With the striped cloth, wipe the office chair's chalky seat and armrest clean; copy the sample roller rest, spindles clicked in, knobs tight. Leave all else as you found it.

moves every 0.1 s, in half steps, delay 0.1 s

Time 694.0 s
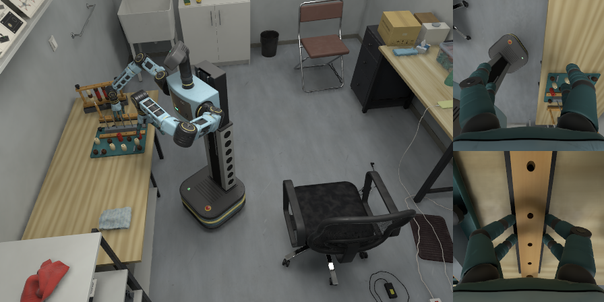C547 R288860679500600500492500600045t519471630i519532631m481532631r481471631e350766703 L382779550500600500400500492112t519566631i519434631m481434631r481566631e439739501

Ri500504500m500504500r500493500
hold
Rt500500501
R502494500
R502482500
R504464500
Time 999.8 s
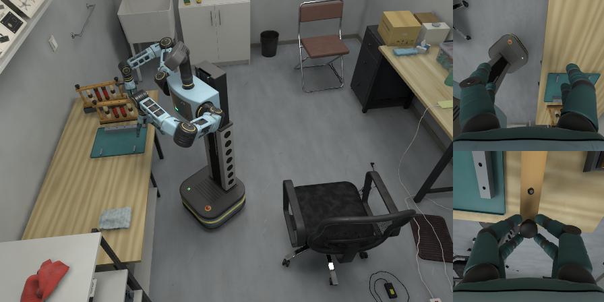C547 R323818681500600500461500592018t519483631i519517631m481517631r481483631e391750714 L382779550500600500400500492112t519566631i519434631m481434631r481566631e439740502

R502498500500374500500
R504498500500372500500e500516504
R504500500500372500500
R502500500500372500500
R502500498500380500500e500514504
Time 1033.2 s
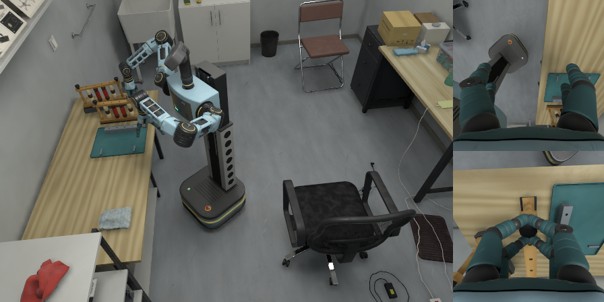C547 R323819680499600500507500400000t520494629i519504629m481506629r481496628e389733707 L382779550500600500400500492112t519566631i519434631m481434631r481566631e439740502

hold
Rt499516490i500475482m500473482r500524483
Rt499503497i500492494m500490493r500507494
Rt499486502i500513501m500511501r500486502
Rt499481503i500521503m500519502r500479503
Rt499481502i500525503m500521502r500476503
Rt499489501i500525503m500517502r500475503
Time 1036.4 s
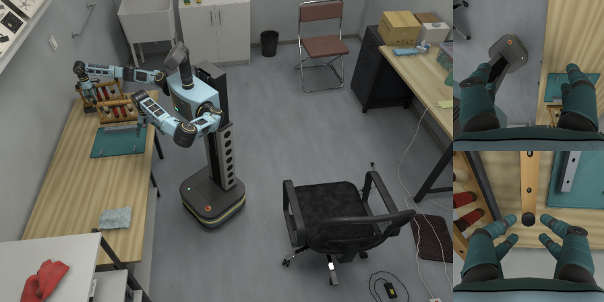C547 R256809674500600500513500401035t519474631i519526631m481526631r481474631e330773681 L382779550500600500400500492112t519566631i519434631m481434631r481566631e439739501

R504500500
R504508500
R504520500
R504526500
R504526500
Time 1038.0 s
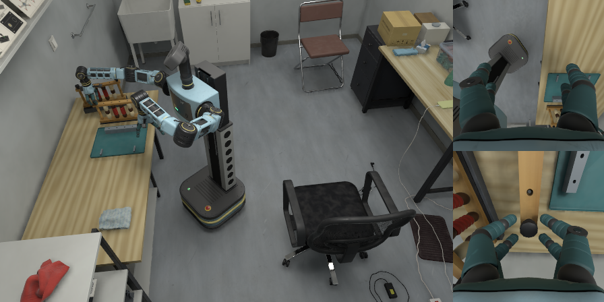C547 R256818674500600500513500401033t519475631i519525631m481525631r481475631e332776682 L382779550500600500400500492112t519566631i519434631m481434631r481566631e439739501

Rt500505500i500495500m500495500r500505500
Rt500505500i500495500m500495500r500505500
Rt500505500i500495500m500495500r500505500
Rt500505500i500495500m500495500r500505500
Rt500505500i500495500m500495500r500505500
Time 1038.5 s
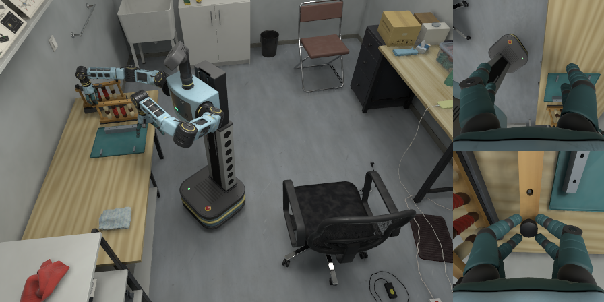C547 R256818674500600500513500401017t519484631i519517631m481517631r481483631e332776682 L382779550500600500400500492112t519566631i519434631m481434631r481566631e439739501

Rt500505500i500495500m500495500r500505500
Rt500505500i500495500m500495500r500505500
Rt500505500i500495500m500495500r500505500
Rt500499500i500499500m500495500r500505500
Rt500499500m500494500r500505500
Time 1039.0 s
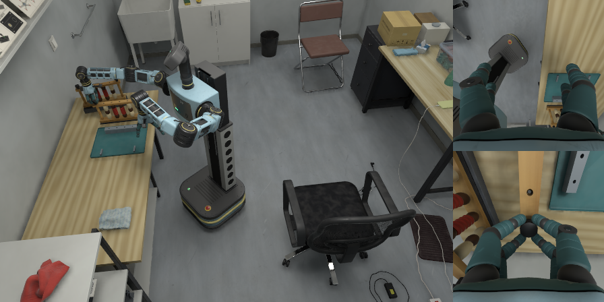C547 R256818674500600500513500401007t519489631i519512632m481512632r481489631e332776682 L382779550500600500400500492112t519566631i519434631m481434631r481566631e439739501

Rm500494500r500505500
Ri500500499m500493499r500506499
Rt500506497i500490496m500491495r500509496
Rt500515493i500477489m500478487r500522488
Rt500523487i500466479m500467476r500533477
Rt499520489m500469479
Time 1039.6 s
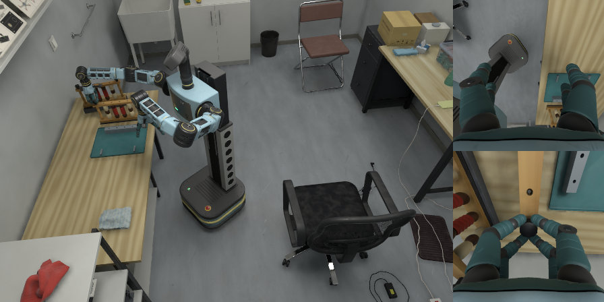C547 R256819673500600500513500401002t519492630i519510630m481506631r481494631e332776682 L382779550500600500400500492112t519566631i519434631m481434631r481566631e439739501

Rt499515493i500474485m500474484r500525484
Rt498514492i500472482m500472481r500528481
Rt498516491i500469479m500469478r500531478
Rt498517490i500467477m500468476r500532476
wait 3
R504496500500504500500
R504496500500512500500
R504496500500520500500
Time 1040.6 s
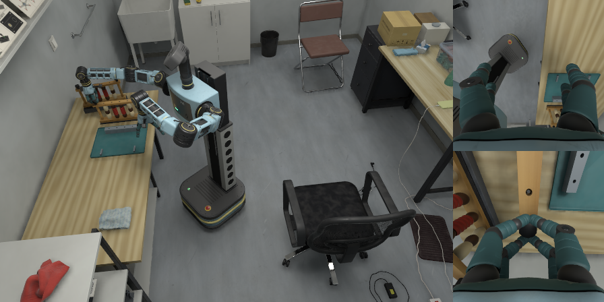C547 R256819673500600500510500401000t520496628i519507630m481505630r481495630e332776682 L382779550500600500400500492112t519566631i519434631m481434631r481566631e439739501

R504496502502526500500
R504496502502528500500
R504494500500530500500
R504494500500530500500
R504496500500524500500
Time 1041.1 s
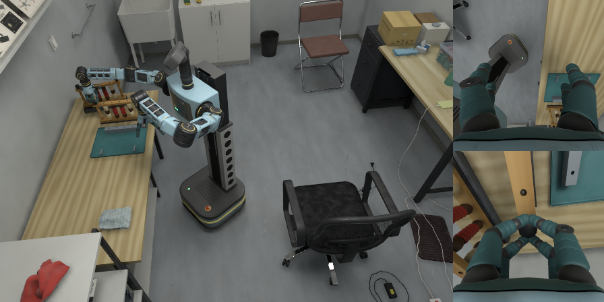C547 R256819674500600500492500400000t520496628i519506629m481505630r481496629e332776682 L382779550500600500400500492112t519566631i519434631m481434631r481566631e439739501

Ri500470478m500467476
R506496500500508500500r500530478
hold
hold
hold
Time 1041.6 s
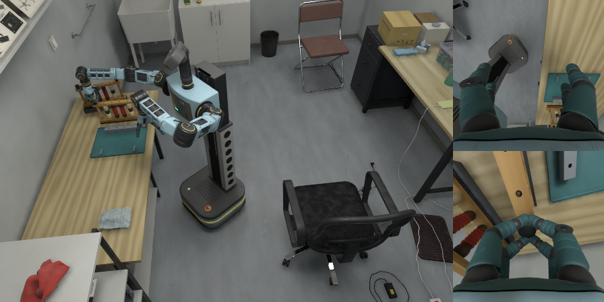C547 R256819674499600500485500401000t520495628i519505629m481506630r481497629e332776683 L382779550500600500400500492112t519566631i519434631m481434631r481566631e439739501

hold
hold
R506494498
R508494499
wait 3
R508494499500510498500
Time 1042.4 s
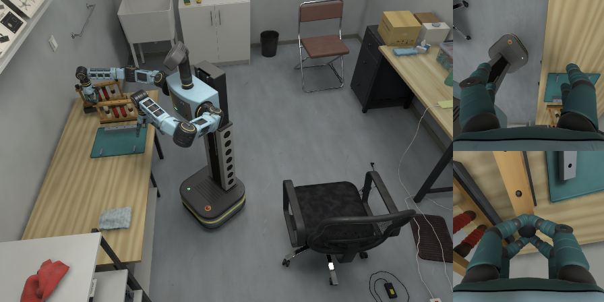C547 R256819674499600500485500401000t520495628i519505629m481506630r481496629e332776683 L382779550500600500400500492112t519566631i519434631m481434631r481566631e439739501

R508494499500518498500
R508494499500526500500
R508494499500528500500
R508494501498524500500
R508494501498518498500
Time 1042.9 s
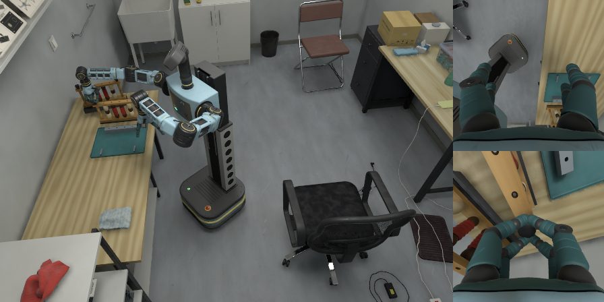C547 R256819674499600500471500404000t520494628i519504629m481506631r481497629e332776683 L382779550500600500400500492112t519566631i519434631m481434631r481566631e439739501

R506496498500494500500
hold
hold
hold
hold
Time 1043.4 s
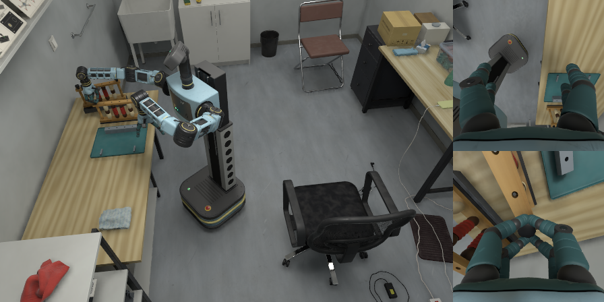C547 R256819674499600500474500404000t520495628i519504629m481506630r481497629e332776683 L382779550500600500400500492112t519566631i519434631m481434631r481566631e439739501

Rt499516490i500474481m500469478r500527480
Rt499503497i500490492m500486490r500510492
Rt499485502i500513500m500511499r500486500
Rt499479503i500523502m500522501r500476502
Rt499478503i500526503r500474502
Rt499481502i500517502r500476501
Rt498486501i500507500r500481500
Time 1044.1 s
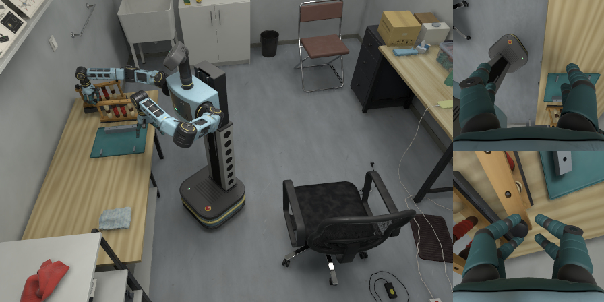C547 R255818673499600500474500404033t520476630i519525631m481524631r481478631e332776683 L382779550500600500400500492112t519566631i519434631m481434631r481566631e439739501

Rt498490501i500501500r500485500
R506492502t498495501m500500499r500493500
R506480500t500509499i500490498m500490498r500510499
R508460501t500521496i500477493m500476492r500526494
R506436498t500528491i500466485m500465485r500540485
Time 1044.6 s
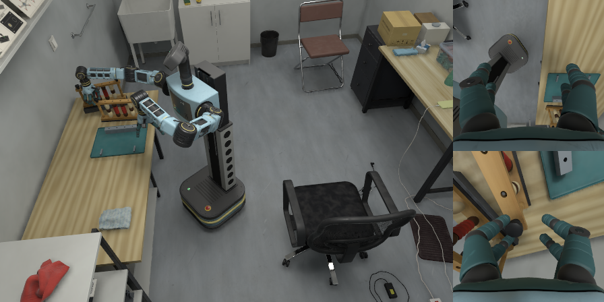C547 R256817674499600500473500404039t518468631i519524630m481523630r481470631e332775683 L382779550500600500400500492112t519566631i519434631m481434631r481566631e439739501

R518422495t500522492i500473487m500472487r500533486
R543420489t500489504i500519506m500520506r500484505
R571430488t500483506i500527510
R595442486
R610450481500500500500r500490502
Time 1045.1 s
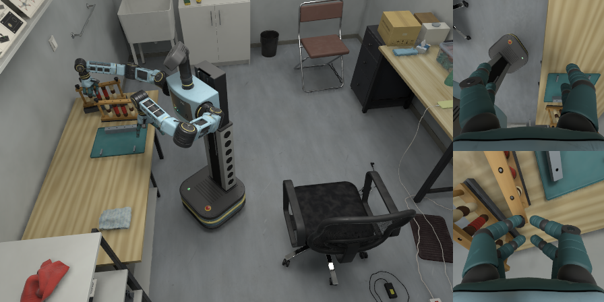C547 R263801672498600501473500404029t518475630i519520630m481521630r481478630e337768691 L382779550500600500400500492112t519566631i519434631m481434631r481566631e439739501

R616454475
R612462475m500502500e578410553
R594470480
R565480487
R537490495
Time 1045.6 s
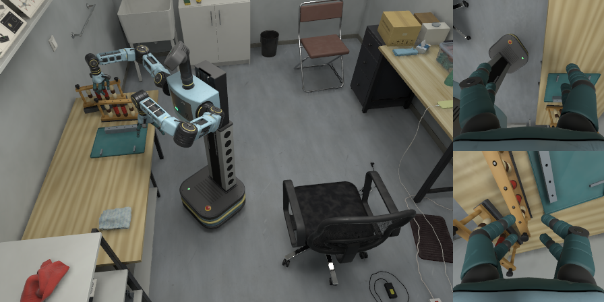C547 R286792667497600502473501404039t518473631i519527631m481528631r481472631e354750703 L382779550500600500400500492112t519566631i519434631m481434631r481566631e439739501

hold
hold
hold
R504498500500500498500
hold
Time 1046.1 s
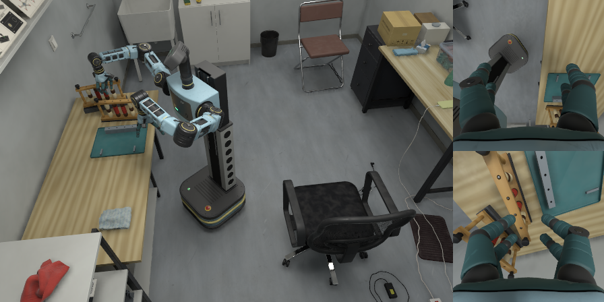C547 R288792667498600501473500404039t518473631i519527631m481528631r481472631e355750704 L382779550500600500400500492112t519566631i519434631m481434631r481566631e439739501

hold
hold
hold
hold
hold
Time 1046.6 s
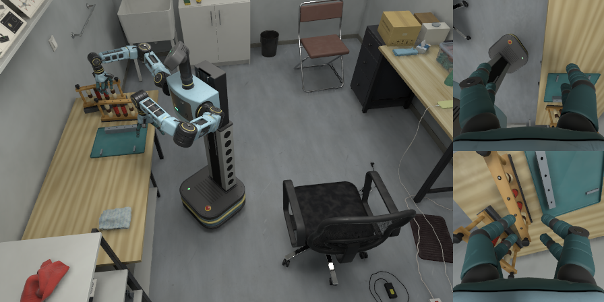C547 R288792667499600501473500404039t518473631i519527631m481528631r481472631e355750704 L382779550500600500400500492112t519566631i519434631m481434631r481566631e439739501

hold
hold
hold
hold
hold
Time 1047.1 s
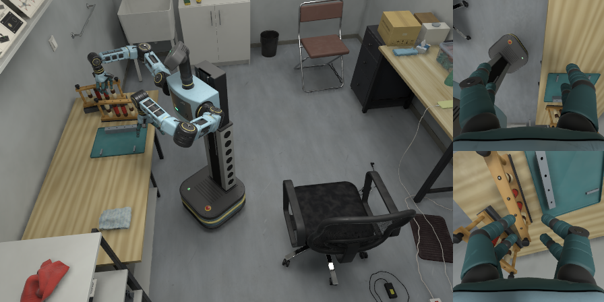C547 R288792667499600501473500404039t518473631i519527631m481528631r481472631e355750704 L382779550500600500400500492112t519566631i519434631m481434631r481566631e439739501

done
